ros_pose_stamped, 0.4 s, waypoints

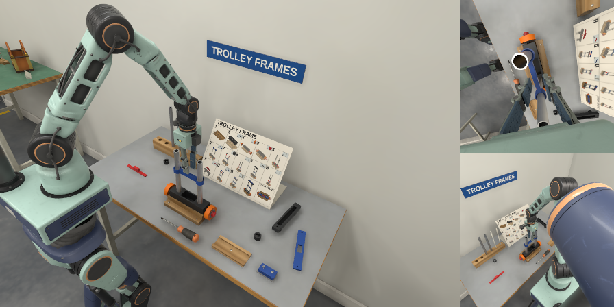R 416 -163 237, 1 0 -100, 100 -1 1, 30. Base. Camera -261 -759 974, 69 41 -60, 55 -83 6
pose: {position: {x: 0.4158, y: -0.1628, z: 0.2371}, orientation: {x: 0.712, y: 0.702, z: 0.001, w: 0.004}}
gripper: {position: 0.0298}
base: {forward: 0.0000, left: 0.0000, turn_left: 0.000}

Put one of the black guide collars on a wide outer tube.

pose: {position: {x: 0.4948, y: -0.2119, z: 0.2231}, orientation: {x: 0.751, y: 0.661, z: 0.001, w: 0.002}}
gripper: {position: 0.0544}
base: {forward: 0.0000, left: 0.0001, turn_left: 0.000}
